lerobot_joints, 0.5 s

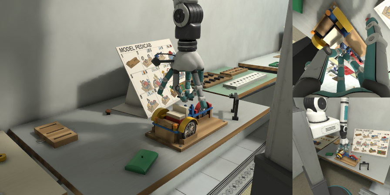R joints -20 60 134 5 -13 91, 311 86 131, -1 -2 -100, 25 -97 2, 8, tips 0 -12 145, 93 -31 144, 7 10 146, -7 8 145, -99 -32 141. Torso joints 976. Base. Camera -358 525 388, 87 -38 -31, -41 -91 0
{"j1.pos": -19.7, "j2.pos": 60.2, "j3.pos": 133.6, "j4.pos": 4.5, "j5.pos": -13.0, "j6.pos": 90.8, "grip.pos": 5, "thumb_x.pos": 0.0, "thumb_y.pos": -12.1, "thumb_z.pos": 145.5, "index_x.pos": 93.5, "index_y.pos": -30.7, "index_z.pos": 143.5, "middle_x.pos": 6.9, "middle_y.pos": 10.3, "middle_z.pos": 146.0, "ring_x.pos": -7.1, "ring_y.pos": 8.4, "ring_z.pos": 145.3, "little_x.pos": -99.1, "little_y.pos": -31.8, "little_z.pos": 140.7, "t1.pos": 976.0, "forward.pos": 0.0, "left.pos": 0.0, "turn_left.pos": 0.0}

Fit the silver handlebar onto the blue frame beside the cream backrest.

{"j1.pos": -20.4, "j2.pos": 61.3, "j3.pos": 133.4, "j4.pos": 8.7, "j5.pos": -14.4, "j6.pos": 92.7, "grip.pos": 8, "thumb_x.pos": 0.0, "thumb_y.pos": 15.0, "thumb_z.pos": 124.5, "index_x.pos": 92.8, "index_y.pos": -30.6, "index_z.pos": 143.9, "middle_x.pos": -6.1, "middle_y.pos": -12.5, "middle_z.pos": 127.0, "ring_x.pos": 4.1, "ring_y.pos": -12.3, "ring_z.pos": 128.6, "little_x.pos": -99.5, "little_y.pos": -32.2, "little_z.pos": 140.4, "t1.pos": 976.0, "forward.pos": -0.1, "left.pos": -0.1, "turn_left.pos": 0.0}
